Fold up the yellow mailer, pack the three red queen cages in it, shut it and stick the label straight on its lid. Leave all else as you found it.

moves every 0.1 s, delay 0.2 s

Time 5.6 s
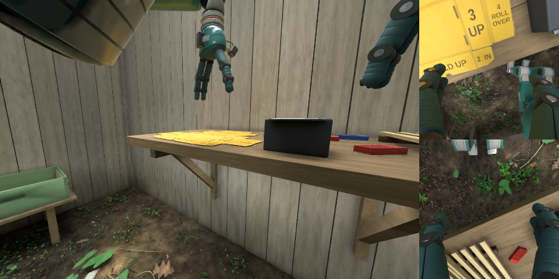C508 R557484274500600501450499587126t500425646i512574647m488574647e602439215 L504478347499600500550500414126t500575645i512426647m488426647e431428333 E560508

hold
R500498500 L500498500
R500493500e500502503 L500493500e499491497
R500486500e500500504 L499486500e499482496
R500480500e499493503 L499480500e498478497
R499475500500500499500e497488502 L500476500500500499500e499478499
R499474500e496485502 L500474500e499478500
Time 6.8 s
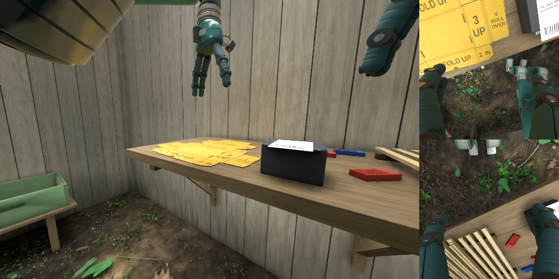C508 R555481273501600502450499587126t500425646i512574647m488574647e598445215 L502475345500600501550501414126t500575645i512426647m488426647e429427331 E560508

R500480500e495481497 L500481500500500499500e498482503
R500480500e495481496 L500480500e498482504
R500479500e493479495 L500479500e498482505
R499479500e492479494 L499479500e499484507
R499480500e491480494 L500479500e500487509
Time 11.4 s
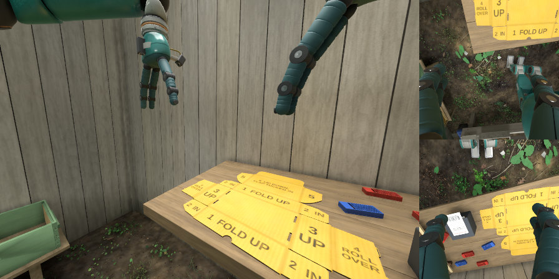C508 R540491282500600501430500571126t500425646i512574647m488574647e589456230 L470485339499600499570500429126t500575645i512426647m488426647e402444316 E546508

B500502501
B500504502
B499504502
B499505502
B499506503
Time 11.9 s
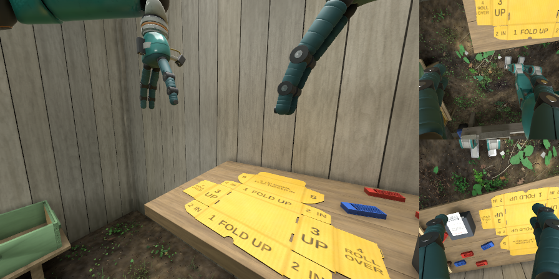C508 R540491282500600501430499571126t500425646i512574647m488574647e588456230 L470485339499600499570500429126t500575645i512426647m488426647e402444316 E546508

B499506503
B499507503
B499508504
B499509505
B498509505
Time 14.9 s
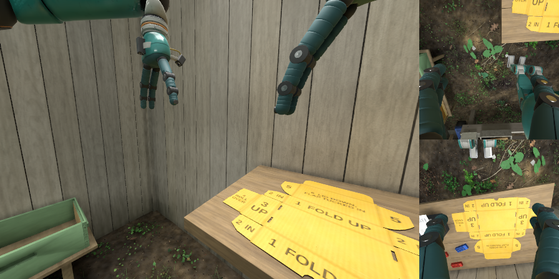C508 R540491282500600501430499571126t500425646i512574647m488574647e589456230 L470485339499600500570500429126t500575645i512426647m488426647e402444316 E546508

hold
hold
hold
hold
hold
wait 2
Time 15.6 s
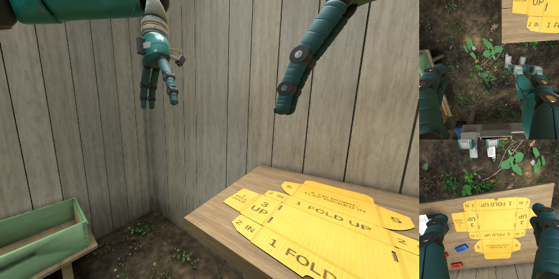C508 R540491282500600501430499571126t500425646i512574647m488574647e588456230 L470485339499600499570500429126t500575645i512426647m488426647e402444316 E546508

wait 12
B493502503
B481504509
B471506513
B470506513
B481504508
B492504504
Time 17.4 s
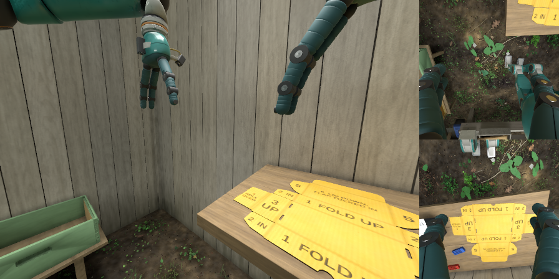C508 R540491282500600501430499571126t500425646i512574647m488574647e589456230 L470485339500600500570500429126t500575645i512426647m488426647e403444316 E546508

B492510505
B486519509
B480524511
B478523512
B482518509
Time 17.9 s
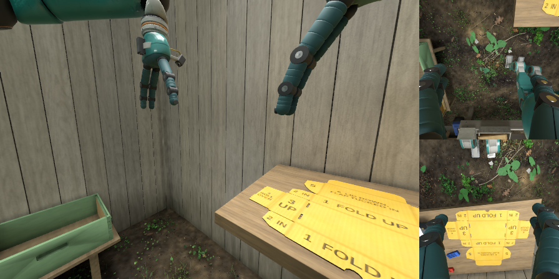C508 R540491282500600501430499571126t500425646i512574647m488574647e588456230 L470485339499600499570500429126t500575645i512426647m488426647e402444316 E546508

B492509505
hold
hold
hold
hold
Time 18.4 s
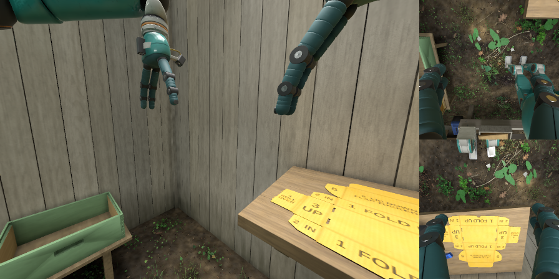C508 R540491282500600501430499571126t500425646i512574647m488574647e588456230 L470485339499600499570500429126t500575645i512426647m488426647e401444316 E546508

hold
hold
hold
hold
hold
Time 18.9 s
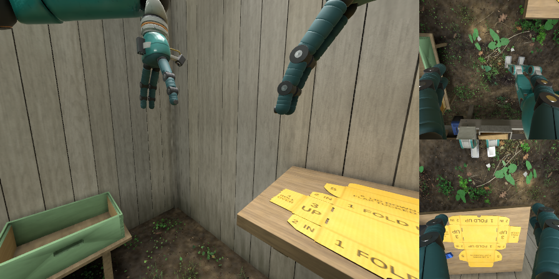C508 R540491282500600501430499571126t500425646i512574647m488574647e588456230 L470485339499600499570500429126t500575645i512426647m488426647e402444316 E546508

R500503500 L500503500
R501512501499500501500e504521508 L501512502499500501500e502503500
R502523502498500502500e507539515 L502522502498500502500e504501495
R502529501e509545518 L502527501e504496487
R500520500501500499500e506536515 L500521500e502491479
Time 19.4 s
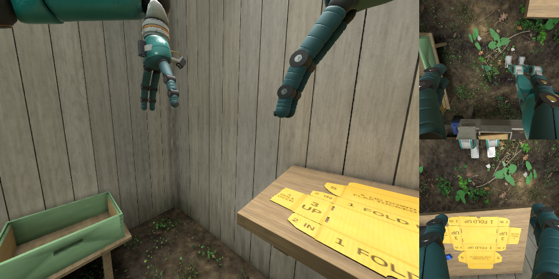C508 R540493283498600498430499571126t500425646i512574647m488574647e591461233 L471487340498600497570500429126t500575645i512426647m488426647e403441316 E546508

R498517498e504532514 L498517498502500499500e502496479
R498512499501500499500e502524512 L498512498502500498500e502503482
R499504499501500498500e501511508 L499504499e500504487
R499498499 L499498500
R499497500501500500500
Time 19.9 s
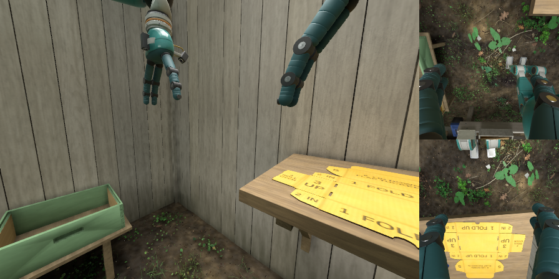C508 R541486284500600500430500572126t500425646i512574647m488574647e594461241 L471480341499600499570500429126t500575645i512426647m488426647e406425308 E546508

L500501500500500500500
hold
hold
E490501
R500501500 E465504
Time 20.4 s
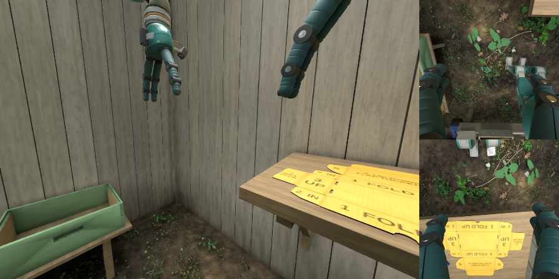C508 R541485284500600501430499572126t500425646i512574647m488574647e594460241 L471480341499600499570500429126t500575645i512426647m488426647e405425307 E546508

E432509
E401513
E383515
E381515
E398513
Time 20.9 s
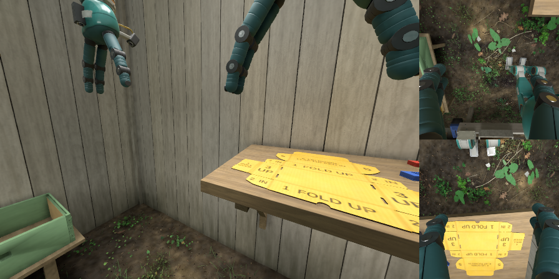C511 R518484293499600501409499542126t500425646i512574647m488574647e582459273 L432479322500600499591500459126t500575645i512426647m488426647e383424267 E525511

E429509
hold
hold
hold
hold
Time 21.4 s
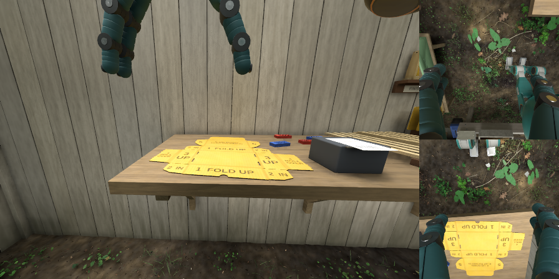C514 R492483294499600500400499506126t500425646i512574647m488574647e560458298 L402478289500600499600500495126t500575645i512426647m488426647e376423220 E503514

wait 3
L501500500
L504501502501501498500
L509503505502502495500
L516505509502502491500
L523506513503503487500
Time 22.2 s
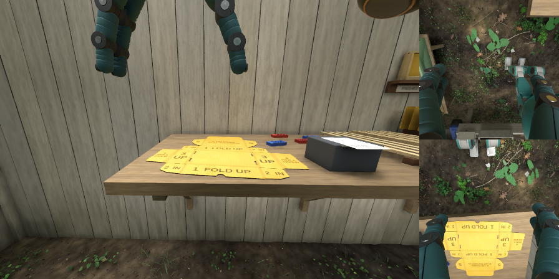C514 R492483294499600500400499505126t500425646i512574647m488574647e560458299 L404478290503600501600497494126t500575645i512426647m488426647e376424220 E503514

L529505516504503484500e495508510
L536503519505504481500e494510511
L542500522507503477500e493514514
L545496524507502474500e493516515
L548491526507501471500e493517518
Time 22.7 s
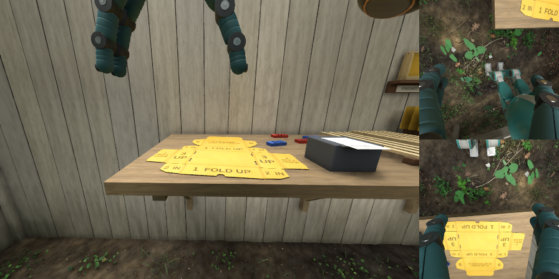C514 R492483294499600500400499505126t500425646i512574647m488574647e560458299 L422480299535593508593466486126t500575645i512426647m488426647e372430227 E503514

L550486529507500469500
L550480532507498468500
L547475534506494467500
L543470538505491465500
L536468541503489464500
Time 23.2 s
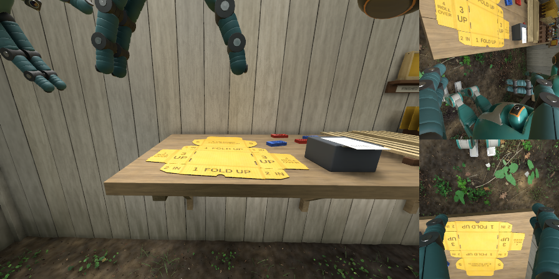C514 R492484294499600500400499505126t500425646i512574647m488574647e560458298 L450470316579558519561423481126t500575645i512426647m488426647e369442239 E503514

L528470545500486465500e502528529
L520475549496483467500e504527528
L515482552493481469500e506530529
L509493553489479472500e509532530
L506506554484478475500e512532530
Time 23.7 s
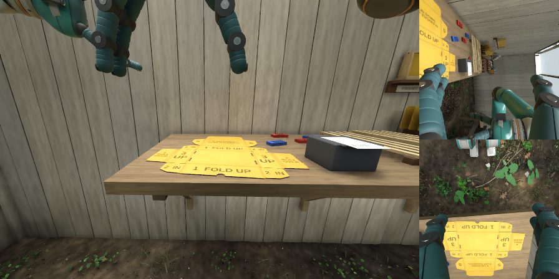C514 R492483294499600500400499505126t500425646i512574647m488574647e560458299 L464454341590504543508401493126t500575645i512426647m488426647e370457254 E503514

L504519552479479478500e515531530
L504529550475479481500e517529528
L503539546471480483500e519525527
L502541542467480484500e521520526
L500543536464480483500
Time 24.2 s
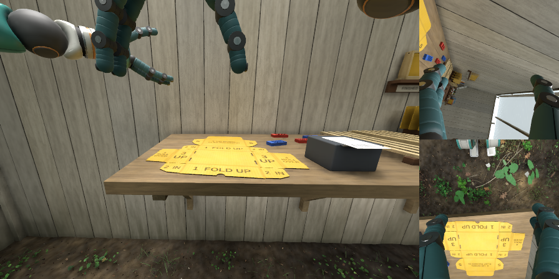C514 R492483294499600500400499505126t500425646i512574647m488574647e560458299 L466465370566498575465410528126t500575645i512426647m488426647e378472270 E503514

L500540530463480482500
L500540523463480483500
L502538515464481484500e523499522
L506538508465482485500e523496521
L511537501465483486500e525497521
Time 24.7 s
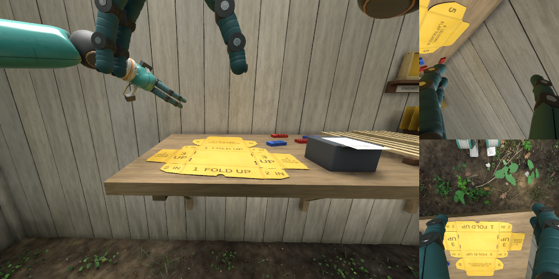C514 R492483294499600500400499505126t500425646i512574647m488574647e560458299 L466488385541537583427459554126t500575645i512426647m488426647e390477283 E503514

L515537495466484487500e526496520
L517532491469486490500e526496518
L518526489473489491500e524497515
L518522488476492492500e521497513
L516516489480493494500e518497510
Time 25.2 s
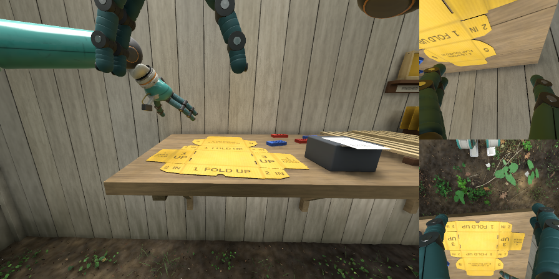C514 R492483294499600500400499505126t500425646i512574647m488574647e560458299 L473507382533573560409508541126t500575645i512426647m488426647e403475293 E503514

L514513490483494496500e516498508
L513508491487496496500e513497506
L510507492490497497500e510498505
L506504495493498498500e506498503
L503502497496499499500
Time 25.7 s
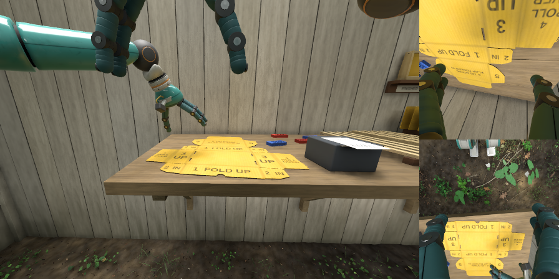C514 R492483294499600500400499505126t500425646i512574647m488574647e560458299 L481514376535584540407526527126t500575645i512426647m488426647e411474297 E503514

hold
L500500500
hold
hold
R514510518501500501500t500502500i500499500m500499500e526492499 L496515507t500499500i500501500m500501500
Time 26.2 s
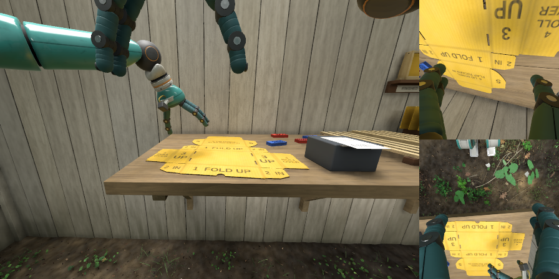C514 R492483294499600500400499505126t500425646i512574647m488574647e560458299 L482514375536585538407528525126t500575645i512426647m488426647e412473297 E503514

R528519535503500503500t500505502i500496501m500496501e550482495 L493529514t500494502i500504502m500504502
R534523543503501505500t500503500i500497500m500497500e554481491 L494530515t500497500i500503500m500503500
R534522543503501505500t500502501i500499501m500499501e547487489 L496521511t500498501i500502501m500502501
R533522541503500504500t500509502i500494502m500494502e538503491 L497514505t500492503i500507502m500507502
R533522542504500504500t500503499i500497499m500497499e533514492 Lt500497499i500503499m500503499
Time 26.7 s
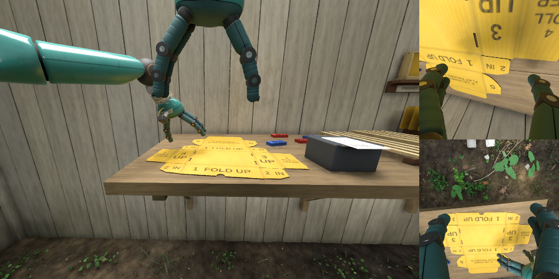C514 R505493311493600505400493506125t500429646i512571647m488571647e580451295 L479525381536585538407528525125t500571646i512429647m488429647e415478298 E503514

R533523542504501505500i500493499m500493499e529517492 L499500500i500507499m500507499
R533523542504501505500t500503498 Lt500498497i500503498m500503498
R533522541504500504500t500502499 Lt500497500i500499500m500499500
R533523542504501504500t500506500i500496500m500496500 Lt500491502i500505501m500505501
R532522542504501504500t500502500 Lt500497500i500504500m500504500
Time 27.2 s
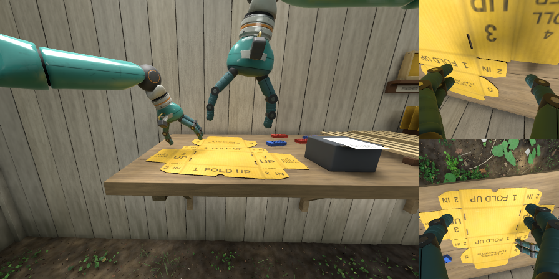C514 R523505334485598511401484506111t500436646i512563647m488563647e595460291 L479527381536585538407528525113t500565646i512436647m488436647e415479298 E503514

R533522542504501504500t500506500i500496500m500496500 Lt500494499i500507499m500507499
R533522542504500504500t500502500i500496500m500496500 Lt500500499i500499499m500499499
R532522542504500504500t500506500i500496500m500496500 Lt500493501i500504501m500504501
R531521540504501504500t500507500i500496500m500496500 Lt500498500i500504500m500504500
R529520537504501504500t500506500i500496500m500496500e496510502 Lt500491499i500508499m500508499
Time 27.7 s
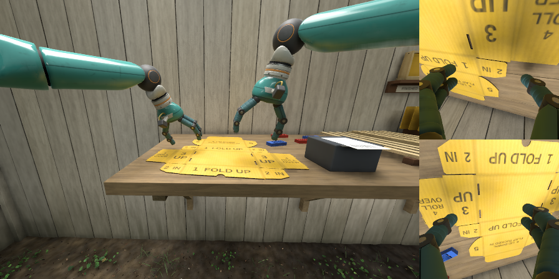C514 R540517358477596518403476505099t500441646i512558647m488558647e600469289 L479527381536585538407528525102t500559646i512440647m488440647e415479298 E503514

R524517531503501504500t500506500i500496500m500496500e494507503 Lt500501499i500499499m500499499
R519514525503500503500i500492500m500492500 Lt500493500i500504500m500504500
R513509517t500506500i500496500m500496500 Lt500498500i500505500m500505500
R508505510t500507500i500493500m500493500 Lt500491500i500509500m500509500
R503502504501501500500 Lt500502500i500501500m500501500
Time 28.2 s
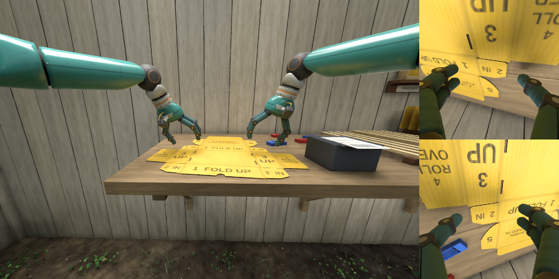C514 R552525373472593522405470505083t500450646i512550647m488550647e596473291 L479526381536585538407528525087t500551646i512448647m488448647e415479298 E503514

Rt500499500 Lt500493500i500506500m500506500
Rt500499500i500496500m500496500 Lt500500499
R500500500t500500499 Lt500498500
Rt500502500 Lt500499500
Rt500503500i500497500m500497500 Lt500497500
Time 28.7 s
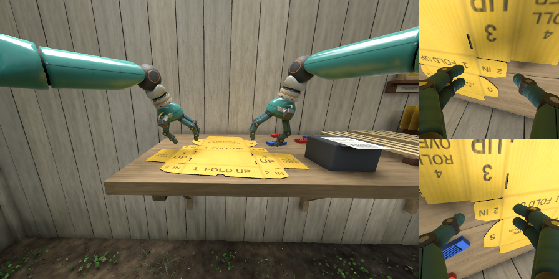C514 R553526375472593523405470505073t500454645i512544647m488544647e596473291 L479526381536585538407528525075t500548646i512456647m488456647e415479298 E503514

Rt500509499i500492499m500492499 Lt500501500
Rt500503500i500498500m500498500 Lt500492500i500508500m500508500
Rt500499500i500502500m500502500 Lt500498500i500501500m500501500
Lt500493500i500505500m500504500
Lt500502500i500497500m500497500
hold
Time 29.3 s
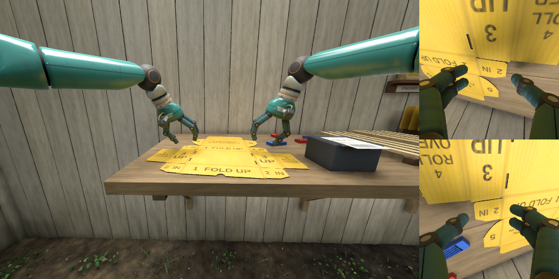C514 R553526375472593523405470505067t500458645i512541647m488541647e596473291 L479526381536585538407528525066t500542646i512460647m488460647e415479298 E503514

hold
hold
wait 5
R499508502 L499506504498500501500
R498516504500499500500 L498513506497499501500
R494518501 L499516502497499500500
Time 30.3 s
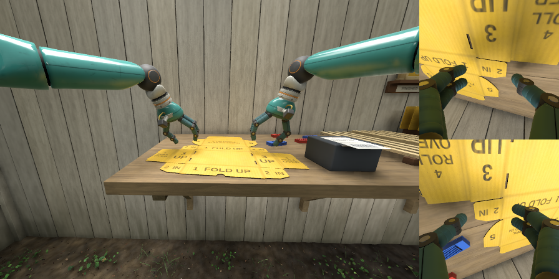C514 R553526375472593523405470505070t500456645i512543647m488543647e595474291 L479527381536586538407528525070t500544646i512457647m488457647e416479298 E503514

R491514497 L499514497
R491508494 L499507494
R493506493 L499506492
R494506494 L497505493t500501500
R494506494 L495505492
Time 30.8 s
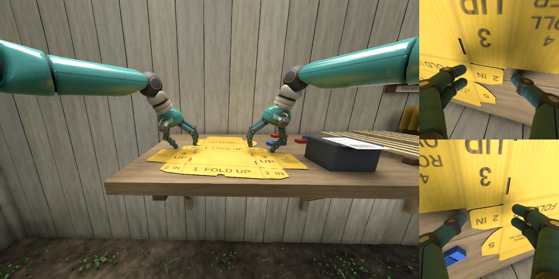C514 R550532375472593524405470504070t500456645i512543647m488543647e594477292 L478531382535587536407528524069t500543646i512457647m488457647e417481298 E503514

R491506490499499502500 L492505488499499500500t500503500
R488506485t500499501 L488504483499498500500
R485506482499499501500 L485504479
R483506480499498501500 L482504476499498499500t500505500
R481506477499498502500 L481504474499497499500
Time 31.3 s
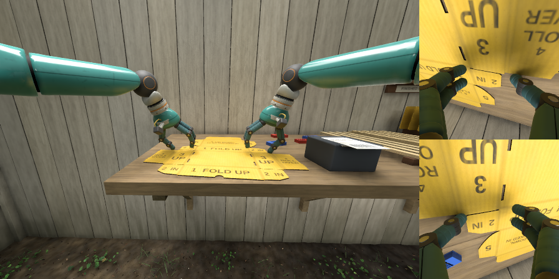C514 R546531369472593524404471503070t500456645i512543647m488543647e598477290 L474532375534587536406527523068t500542645i512457647m488457647e407481294 E503514

R480506476498498502500e508501495 L480503472498497499500t500506501
R480506476498498502500 L480503471498497500500
R479506476499497502500 L479504471499497500500
R481506476t500501500 L481504472499497499500
R482506477498498501500 L482504473t500504500e476490480
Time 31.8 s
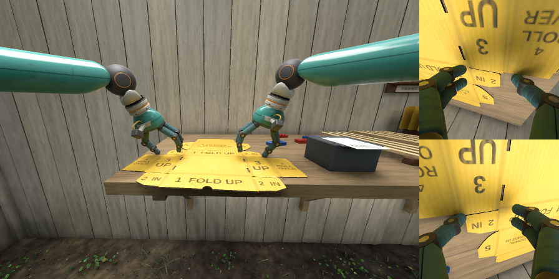C514 R536531358471593523404471498071t500455646i512543647m488543647e601477288 L464532361532587538406527518070t500544646i512457647m488457647e392480284 E503514

R484506481498498501500 L484504477498498499500e481491483
R486506484 L486504480498498500500
R490506488499499502500 L490504485
R495504493498500503500t500504500i500497500m500497500 L494502491t500507500i500497500m500497500
R506496506494501509500t500505500i500496500m500496500 L499493496497498501500
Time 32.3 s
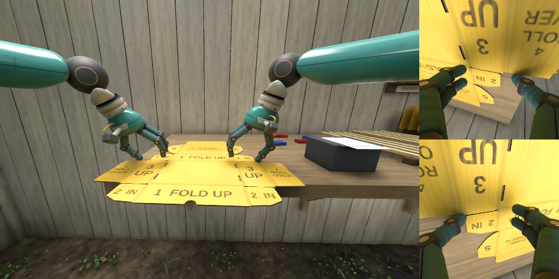C514 R528532349471593522404471495070t500455645i512543647m488543647e602477287 L456532349531587539405527515070t500545646i512457647m488457647e383476276 E503514

R517487520491502517500t500511499i500491499m500491499 L505484497495498504500t500509499i500495500m500495500
R518485530493504524500t500518497i500486498m500486498 L518485485493498507500t500504500i500496500m500496500
R511490533495505527500t500520497i500484498m500484498 L530495468492497509500i500495500m500495500
R503497532496505527500t500500501i500499501m500499501 L539501454491496510500i500496500m500496500
R498500529496505525500t500494502i500502501m500502501 L545501447491496510500t500501500i500496500m500496500
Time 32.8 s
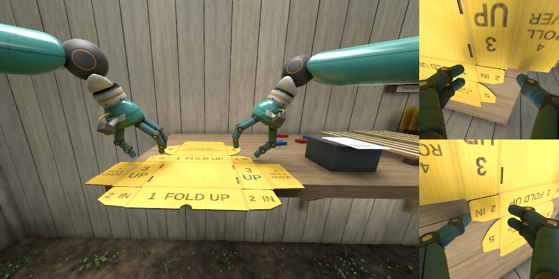C514 R533527357447584514416446503045t500470644i512532645m488532645e603482286 L460527342523592532403521510083t500553645i512452647m488452647e388474281 E503514

R495505521497505518500 L548502445491497510500i500496500m500496500
R494506513499503511500t500499501i500500501m500500501 L546502447492497510500
R495505506500502505500i500499500m500499500 L540505455494498507500e544505524
R498502501t500501500 L531507466
Ri500499500m500499500 L520507478
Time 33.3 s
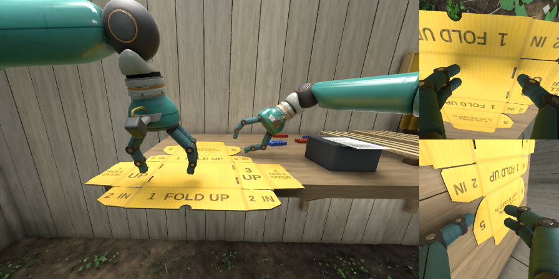C514 R530527368423562514439421512046t500468645i512531647m488531647e595490288 L484528314504598519400503502090t500554646i512447647m488447647e410476296 E503514

L513505487499500500500
R500501500500500500500 L506503494
hold
L500501500
hold
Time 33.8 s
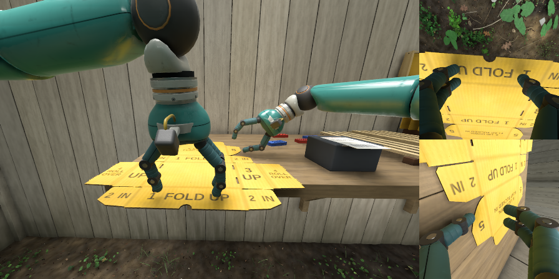C514 R530527368423562515439421512044t500469645i512530647m488530647e595491287 L492531305502598517400502502090t500554646i512447647m488447647e417479299 E503514

hold
hold
R500501500 L500506499500501499500
R501502501 L500512498500502499500
R501503501500501500500 L500514499
R501502501 L500512500
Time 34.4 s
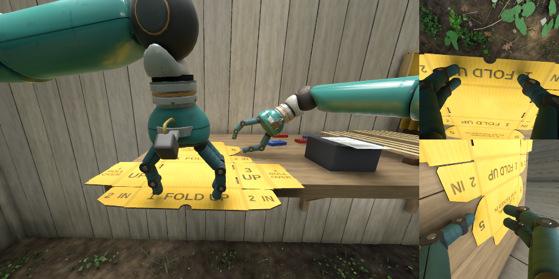C514 R530528369423562515439421512044t500469645i512530647m488530647e595491288 L492533305503598517400503503090t500554646i512447647m488447647e416480298 E503514

R502503501501501500500 L500511500
R500502501 L500510500
R490501501 L500506500
R478500501
R473501501e488498506
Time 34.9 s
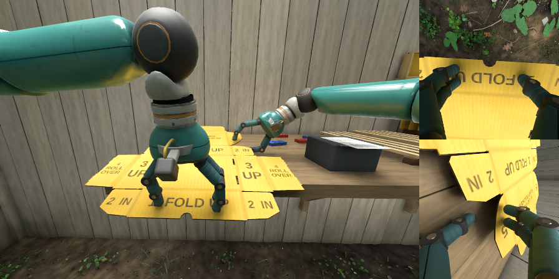C514 R529529369423561516440421512044t500469645i512530647m488530647e595491287 L492538305503598517400502503090t500554645i512447647m488447647e416483297 E503514

R472500502
R473498503
R475498502 L500500500
R485499502 L499491501
L498482505501500499500
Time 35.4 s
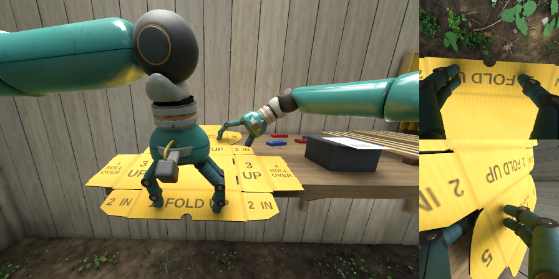C514 R515528370423561516440421512044t500469645i512530647m488530647e587491291 L492538305503598517400502503090t500554645i512447647m488447647e416483297 E503514

L495479518510500498500
L491482532519499497500
L487491545519499497500
L486500550514499498500
R500500500 L489509539
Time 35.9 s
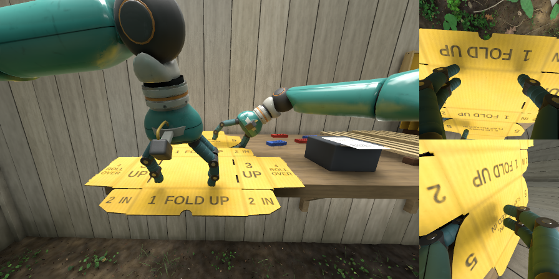C514 R513528370423561516440421512044t500469645i512530647m488530647e586491291 L488530318506593537400506503090t500554645i512447647m488447647e410478296 E503514

L494514523503500500500
L498517510
R501500499502499501500i500497500m500497500 L499518503
R501500496512493502500t500506499i500496499m500496499 L499517501i500501500
R503498493523487503500t500512497i500492498m500492498
